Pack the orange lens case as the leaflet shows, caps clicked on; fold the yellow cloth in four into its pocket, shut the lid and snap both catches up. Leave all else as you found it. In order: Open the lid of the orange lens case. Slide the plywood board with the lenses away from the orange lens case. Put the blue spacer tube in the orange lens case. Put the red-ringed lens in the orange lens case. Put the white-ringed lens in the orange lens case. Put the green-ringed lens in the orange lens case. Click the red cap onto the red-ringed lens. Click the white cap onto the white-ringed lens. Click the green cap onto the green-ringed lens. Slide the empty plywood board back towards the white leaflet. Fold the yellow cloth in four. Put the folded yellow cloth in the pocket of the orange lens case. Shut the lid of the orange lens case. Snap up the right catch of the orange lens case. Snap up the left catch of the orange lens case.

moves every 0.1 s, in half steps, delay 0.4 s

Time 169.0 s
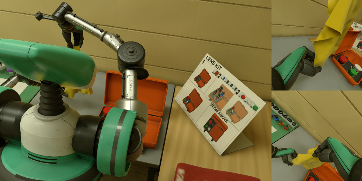C538 R439655525499600496510504599000t511554621i521543623m500555627r488547622l473549609e505626454 L431714519571562465456500410008t515467625i521445626m504443626r487442622l472440609e344699442

Lt500493500l501505500
Lt500490497i499505498m500502499l501504500
Lt502474489i497514494m501507496
Lt505461479i496522489m501511493
Lt506458476i498525487m501512493
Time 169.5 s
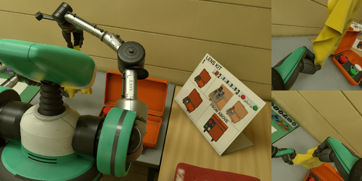C538 R439655525499600496510504599000t511554621i521543623m500555627r488547622l473549609e505626454 L431714519571562465456500410000t515463626i522450626m504451626r487451622l472448609e344699442

R500502500 L496494501500500502500
R503510497500502502500 L481476505504502507500m499512493
R506520492501502506500 L462454511507504513500
R508524492502500508500 L450438516508504519500
R510524491500500508500 L446432517511504520500
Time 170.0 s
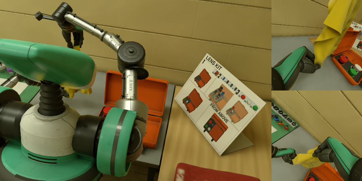C538 R439655525499600496510504599000t511554621i521543623m500555627r488547622l473549609e505626454 L431714519570562465456500410000t514460625i521450625m506452626r487453622l473451609e344699442

R508524490500500508500 L448428516511504520500
R506524490500500508500 L455422517511504520500
R508524492500500508500 L465416517510504524500
R508526492500500508500 L475412514511506528500
R508524492500500508500e530510497 L486410511511506530500e509476531
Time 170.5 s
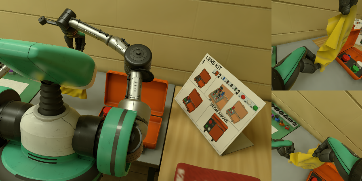C538 R440662523493600497511504599000t511554621i521543623m500555627r488547622l473549609e513629455 L418699523559575469453500412000t515460625i521450625m505453625r487453622l473451609e339689446

R508524490500500508500e528508496 L494408510509504531500e525456556
R508524490502500508500 L498406511509504531500
R508524492502500508500 L496408511509504529500
L498418509508504527500
L499434506507504521500
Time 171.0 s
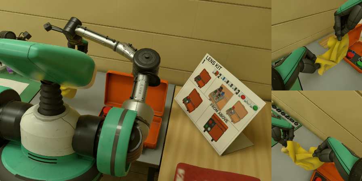C538 R442668521486599498511504599000t511554621i521543623m500555627r488547622l473549609e520632455 L411677527538589475450496413000t514459625i521450625m505453625r487453622l473451609e342678457

L500462502505504511500
R498500499
hold
hold
L500500500
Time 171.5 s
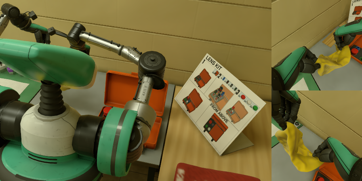C538 R443671520482598498510504599000t511554621i521543623m500555627r488547622l473549609e524634455 L410660529519596479449491414000t514459625i521450625m505453625r487453622l473451609e349668468

hold
hold
R497534497502496510500t508524485i498486492m505487493r500501500l499501500
R492570494505492519500t506511494i499495497m504490495r500503500l499503500
R493590489506492525500t504489502i501511502m503499497r500506499l499511501
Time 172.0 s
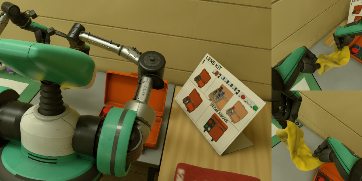C538 R443671520482598498510504599000t511554621i521543623m500555627r488547622l473549609e523634455 L410659529518596479449491415000t514459625i521450625m505453625r487453622l473451609e350668468

R497586486508492525500t503486504i501510503m501497498r500506500l500505500e549556490
R504572481505494521500t504478505i501515503m502502497r500511500l502506500
R508554480502494516500t505479506i501512504m502498498r500505500l501502499
R511546479499496513500t506472505i500515503m501504497r500508500l500508500
R513544478501496512500t505487502i500508502m500501499r500502500l499504500
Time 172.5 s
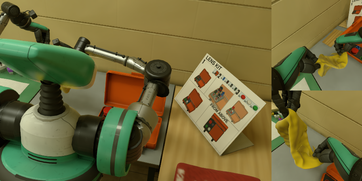C538 R441687519467595501505501600000t512552620i521544622m503558627r488552621l472557610e532645454 L410659529518596479449491415000t514459625i521450625m505453625r487453622l473451609e350668468

R517544477501496512500t500495499i500509500m500507500r500507500l500508500
R519544477499498513500t498503499i500505500m500503501r500503500l500503500
R519542475498498511500t498498500i500509500m500508501r500508500l500508500e532524478
R515536476500498510500t499492500i500512500m500511500r500511500l500511500
R508522484t500486500i500516500m500515500r500514500l500514500
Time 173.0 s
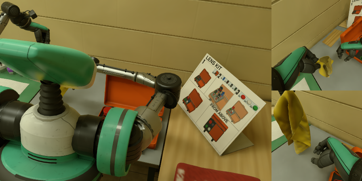C538 R443699514457590501501500600017t517527625i521558625m504560624r488560622l472562609e540653451 L410659529518596479449491415000t514459625i521450625m505453625r487453622l473451609e350667468

Rt500484500i500516500m500516500r500516500l500516500
Ri500511500
Rr500507500
hold
hold
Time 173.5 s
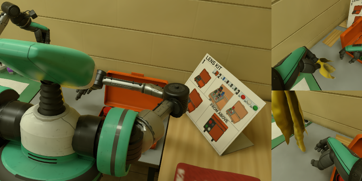C538 R446708509450586500499500600047t515516625i521579625m504578625r487578622l472581610e547660446 L410659529518596479449491415000t514459625i521450625m505453625r487453622l473451609e350667468

hold
hold
hold
hold
hold
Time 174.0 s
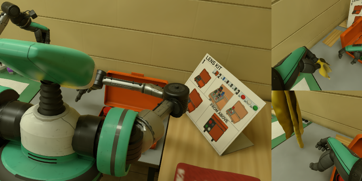C538 R446707509450587499499500600059t515510625i521584625m504584625r487585622l472587609e547660446 L410659529518596479449491415000t514459625i521450625m505453625r487453622l473451609e350667468

hold
hold
hold
hold
hold
